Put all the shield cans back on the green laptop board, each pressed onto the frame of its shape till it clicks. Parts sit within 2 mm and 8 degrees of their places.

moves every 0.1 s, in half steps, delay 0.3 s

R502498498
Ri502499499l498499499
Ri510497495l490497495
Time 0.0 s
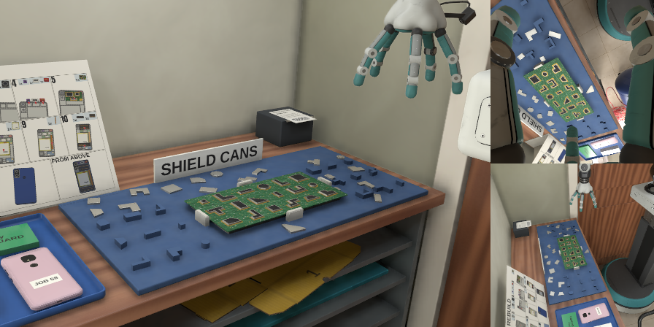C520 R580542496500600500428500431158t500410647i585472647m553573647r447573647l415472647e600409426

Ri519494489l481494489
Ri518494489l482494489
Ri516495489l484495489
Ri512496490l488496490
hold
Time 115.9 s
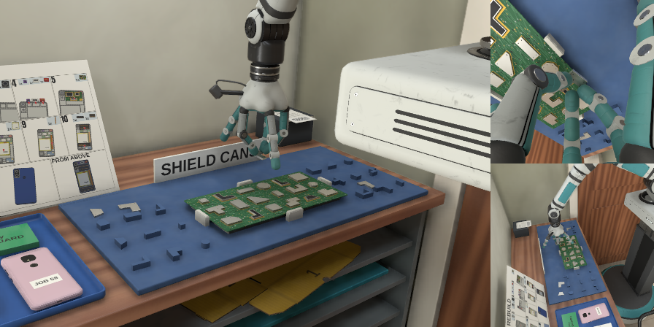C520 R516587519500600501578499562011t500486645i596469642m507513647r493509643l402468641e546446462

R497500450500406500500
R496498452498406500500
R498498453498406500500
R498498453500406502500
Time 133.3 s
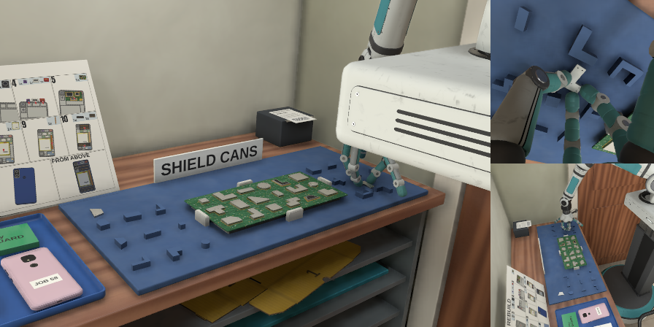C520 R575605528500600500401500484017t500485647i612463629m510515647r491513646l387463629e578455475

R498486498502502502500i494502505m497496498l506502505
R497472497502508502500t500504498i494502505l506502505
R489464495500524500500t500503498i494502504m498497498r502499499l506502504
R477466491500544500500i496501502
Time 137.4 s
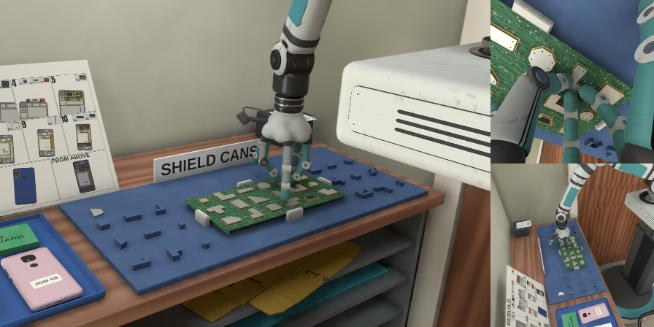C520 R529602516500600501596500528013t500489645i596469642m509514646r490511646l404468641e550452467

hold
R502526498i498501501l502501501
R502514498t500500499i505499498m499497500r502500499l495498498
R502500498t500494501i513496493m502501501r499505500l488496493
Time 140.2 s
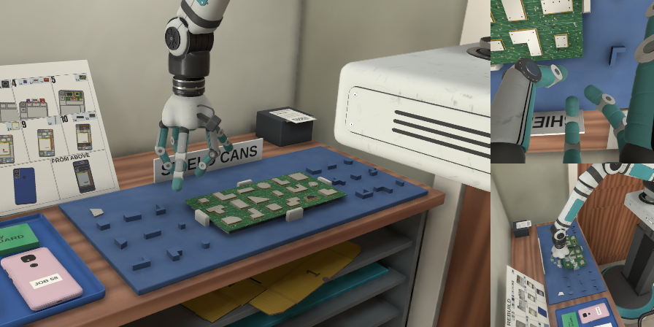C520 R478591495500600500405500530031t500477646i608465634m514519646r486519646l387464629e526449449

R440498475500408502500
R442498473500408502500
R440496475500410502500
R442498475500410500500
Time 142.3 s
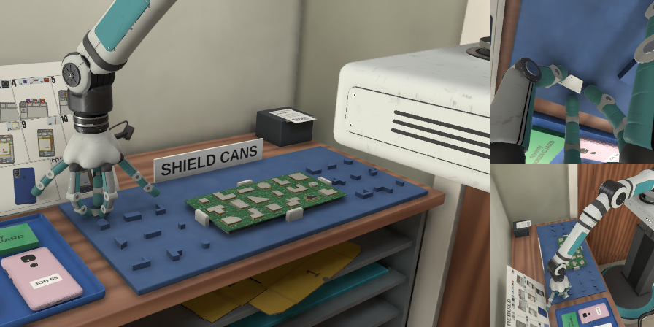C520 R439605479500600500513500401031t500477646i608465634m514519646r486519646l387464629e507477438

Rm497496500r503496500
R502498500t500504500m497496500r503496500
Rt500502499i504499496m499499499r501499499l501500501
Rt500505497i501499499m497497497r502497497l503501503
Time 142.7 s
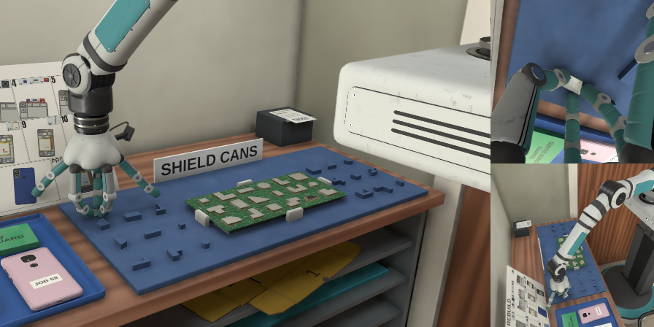C520 R439605479500600500513500401018t500483646i608465633m510514647r490514647l387464629e507477438

Rt500506497i499500501m496495497r503495497l505501504
Ri497501502m497497498r502497498l506502505
Rt500503499i497501502l506502505
R504490499i497501502m497497498r503497498l506502504
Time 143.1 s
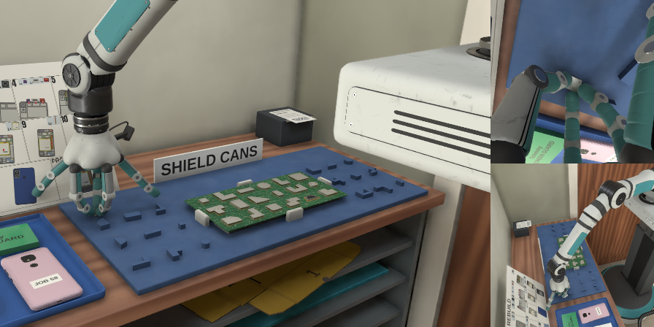C520 R439605479500600500513500401012t500487645i608465634m509511646r491512646l389464630e507477438

R506476499500504500500i495502504m498497499r502497499l506502504
R516462503500516500500i494502504l505502504
R531460507500536500500i495502503
R547468508500556500500i498501501l503501502
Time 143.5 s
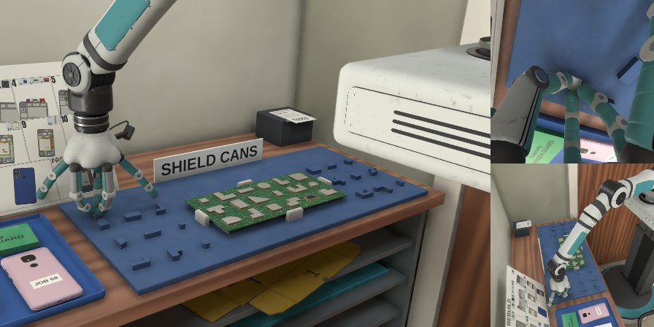C520 R439604479500600500513500401012t500487646i604466636m509511646r491511646l396466636e507477438

R561478511500574500500i498501501r503497498l505501503
R569486513500586500500t500504498i497501502m497497498l505501503
R575492514500592500500t500505498i495501503r503496498l505502503
R577496515500594500500i494502503m497496497r503496497l505502503
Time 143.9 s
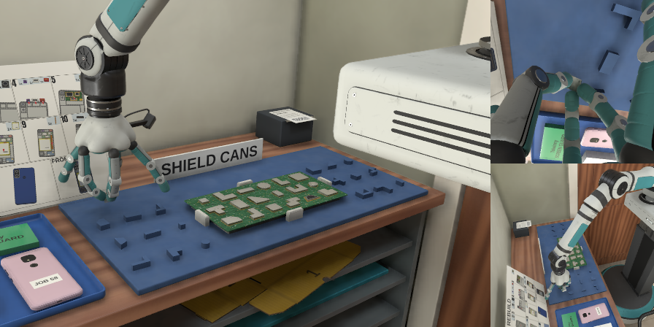C520 R446597480500600500482500402012t500487646i599468640m508511646r491511646l400468639e510467439

R577498515500594500500l505502503
R575500514500594500500t500505497i496501502l505501502
R575498514500596500500i497501502l504501502
R577498515498596500500
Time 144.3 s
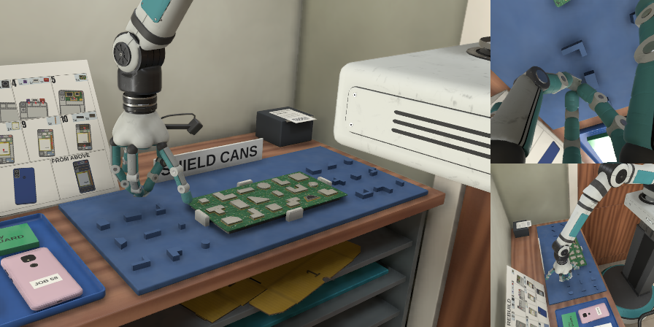C520 R461596483500600500424500435012t500487646i593470643m508511646r491511646l406470643e515457442

R577498515498594500500
R577498515500594498500
R577498515500594498500
R575498514500594500500
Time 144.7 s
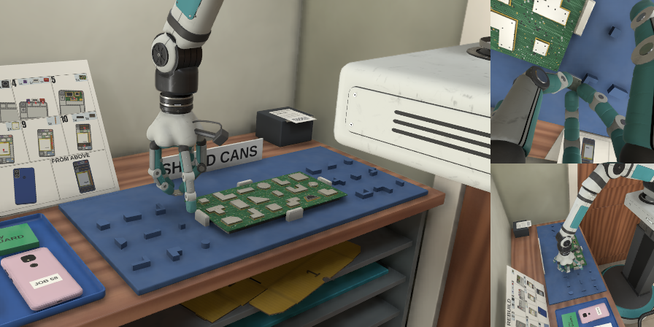C520 R477596486499600500400499500012t500487646i590471645m509511646r491511646l410471645e522451446

R575498514500596500500
R577498515500596500500
R577498515500594500500
R577500513500594500500
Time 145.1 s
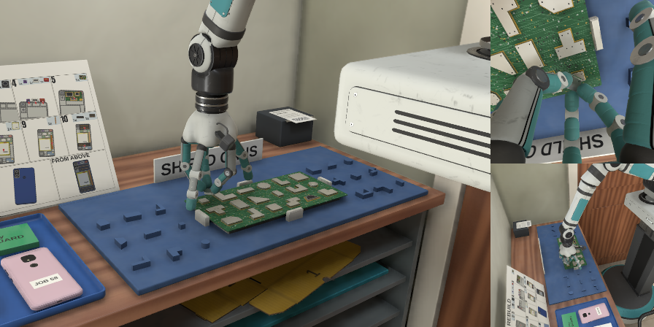C520 R493596489500600500423500564012t500487646i590471645m509511646r491511646l411471645e528447450

R575498514500594498500
R575498514500594498500
R575498514500596500500
R575498514500596500500
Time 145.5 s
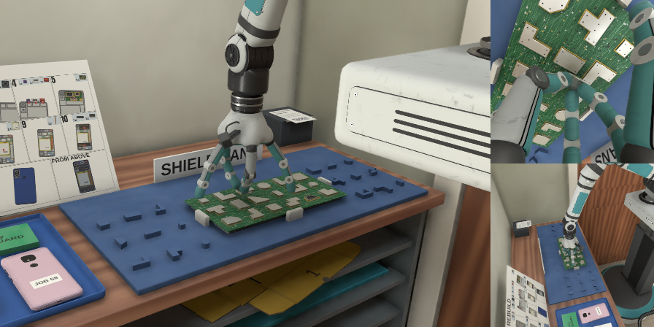C520 R509596492500600500483500598012t500487646i590471645m509511646r491511646l411471645e536443454

R575498514500594500500
R573500512500590500500
R567502511500582500500
R557504510500570498500
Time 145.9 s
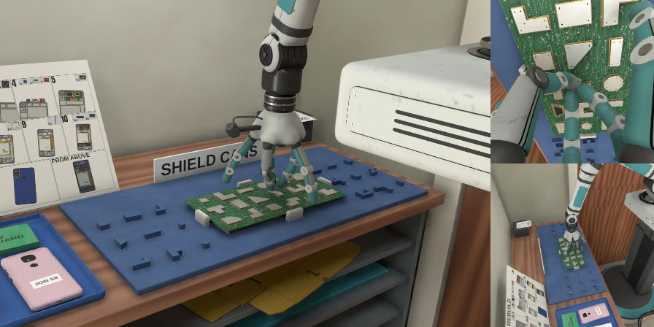C520 R524596496500600500550500586012t500487646i590471645m509511646r491511646l411471645e545441458

R545506508500558498500
R534510505500544500500
R524514503500530500500
R514512501502516500500
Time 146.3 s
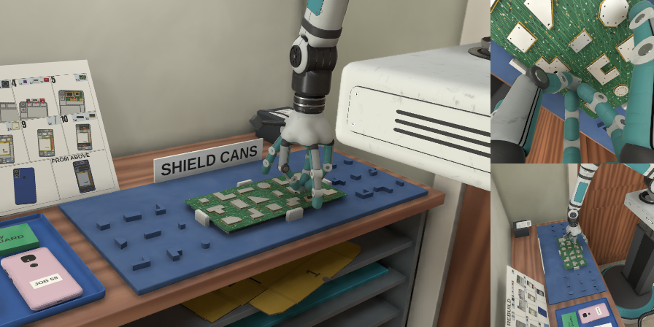C520 R538597498500600500589500545012t500487646i590471645m509511646r491511646l411471645e553440461

Rt500503498i501500499m498498498r502498498l498500499
Ri504499498l496499498
R500498498500500500500i505498497r502498499l495498497
Ri505498497m498498499l495498498
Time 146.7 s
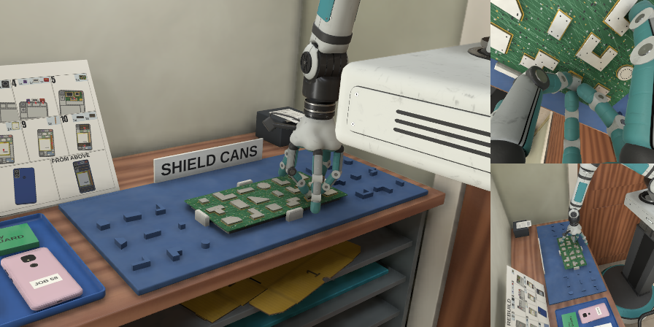C520 R542600499500600500596500527012t500487646i590471645m509511646r491511646l411471645e555442464

R502500498500504500500
R504502499500508500500
R504504499500508500500
R504506499i501500499l499500499
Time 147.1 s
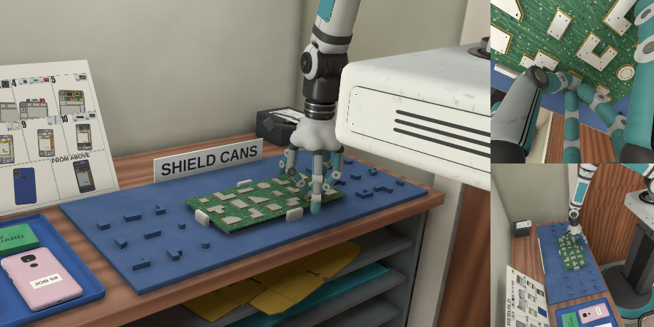C520 R542600499500600500596500526012t500487646i594469642m509511646r491511646l405469642e555442464

R502510498500502500500
R500516498
R500520498
R500528498t500503499r503497498l501500500
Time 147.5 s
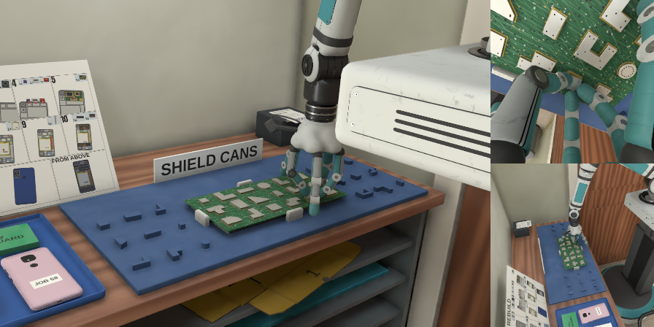C520 R542601499500600500598500522012t500487646i595469642m509511646r491511646l404469642e556443464

R502532498t500504499i499500501m497496499r504497498l502501501
Ri497501502m497495498r504496497l504501502
Ri496501502l504501502
Rt500504498i495501503l505501502
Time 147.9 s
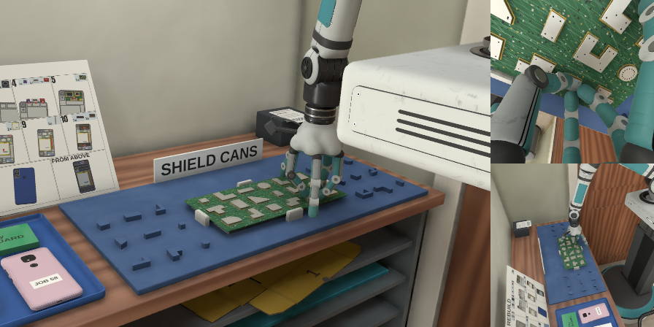C520 R542602499500600501598500522012t500487645i596469641m508512645r491511646l404469642e555444465

Ri496501502l504501502
R503522497t500503499i499500501m498497499r503497498l500500501
R502508498t500497500i509497495m502502500r500502499l491498495
R502496498t500489502i516495490m506507501r496508500l483495490
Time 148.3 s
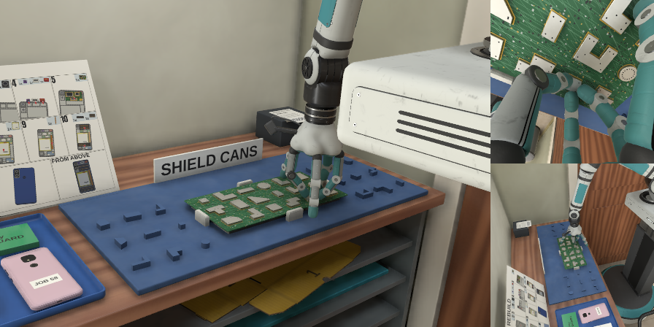C520 R542602499499600501598501522012t500487645i592470643m508512645r490511646l409470644e555444465

R502488498t500487502i517495489m507509501r494510501l484495490
R500476498t500487503i512496491m506509502l487496490
R501468496t500495501i509497493m503505501l493497493
R503456497l495498495
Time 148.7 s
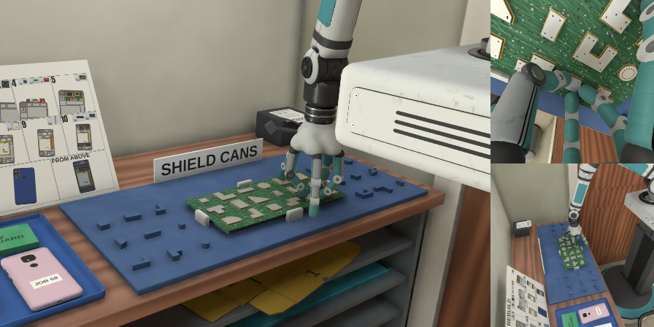C520 R542601499500600500598500522021t500482645i601467638m511515645r489515645l398467638e555444465

R502442498
R502422498
R506408493i503499497l499500499
R511404486
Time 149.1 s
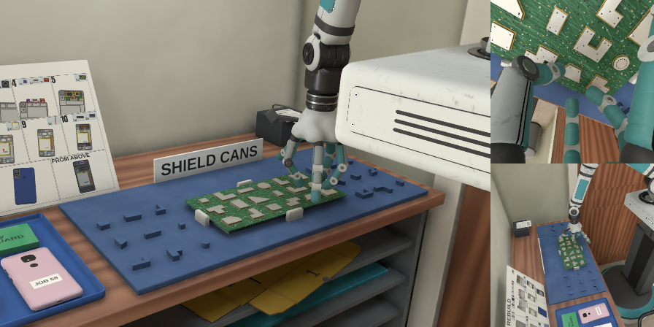C520 R542594499500600500598500522037t500473647i610464632m515521647r485521647l389464630e556439462

R520412474
R527436463
R532470456
R531492460
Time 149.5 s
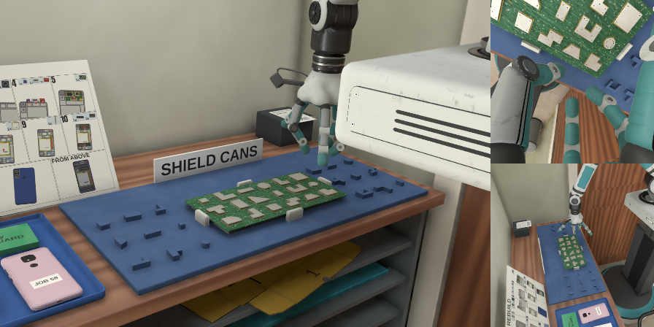C520 R544575497500600501598500522037t500473647i611464630m515521647r485521647l388463629e561425451

R525500469
R517500479
hold
R503498497
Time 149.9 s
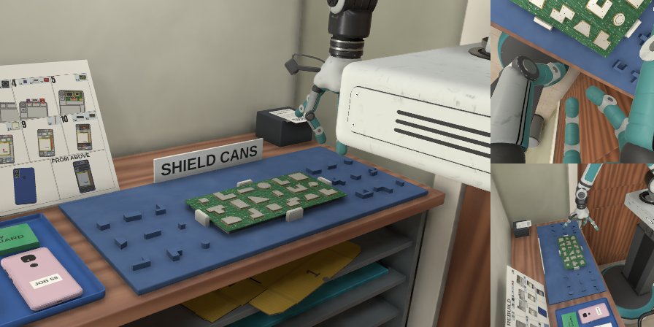C520 R550569489500600500598500522037t500473647i612464630m515521647r485521647l388463629e565417443

hold
hold
hold
hold
R502500498
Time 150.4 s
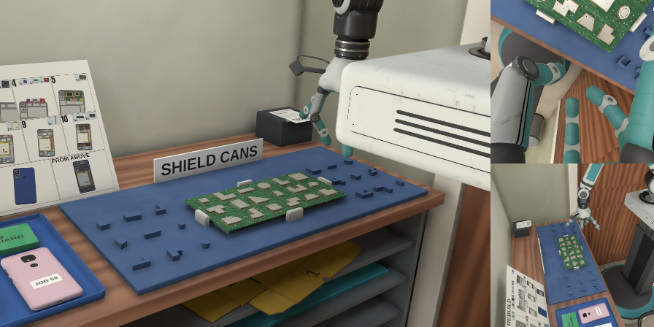C520 R551569487500600500598500522037t500473647i612464630m515521647r485521647l388463629e566416442

R504500499
hold
hold
hold
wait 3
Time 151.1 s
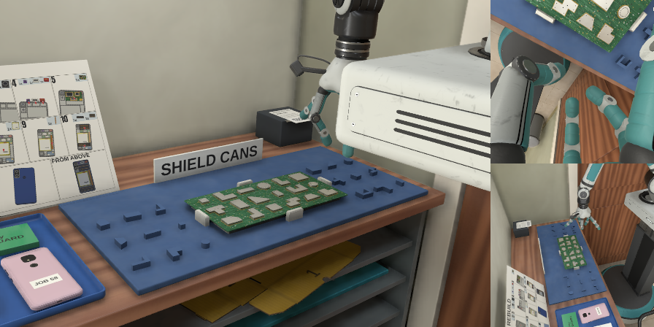C520 R551569487500600500598500522037t500473647i612464630m515521647r485521647l388463629e566416442

hold
hold
hold
hold
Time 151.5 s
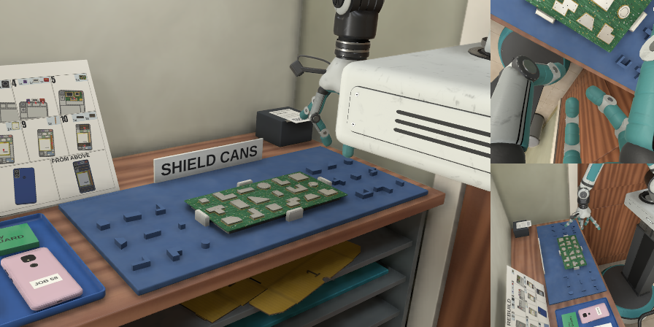C520 R551569487500600500598500522037t500473647i612464630m515521647r485521647l388463629e566416442

hold
hold
hold
hold
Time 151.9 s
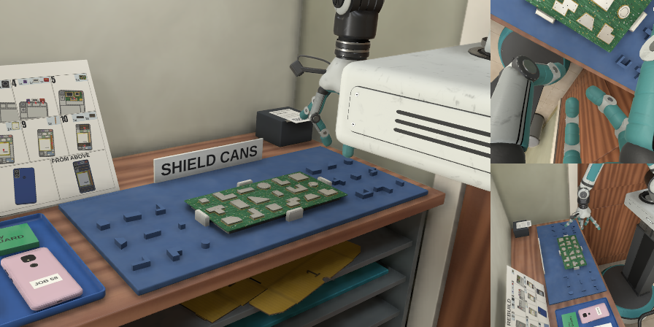C520 R551569487500600500598500522037t500473647i612464630m515521647r485521647l388463629e566416442

done
